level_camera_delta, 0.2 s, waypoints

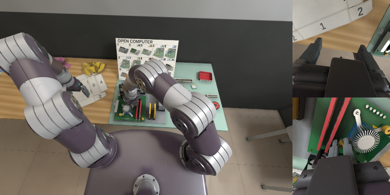R -86 763 368, 0 100 0, -85 0 -53, 15. L -400 656 383, 0 100 1, 100 0 -5, 94. Base. Camera 808, 0 88 48, 100 0 0

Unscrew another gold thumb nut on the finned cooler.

R500501500500505500510 L500500500500500500500 B500500500
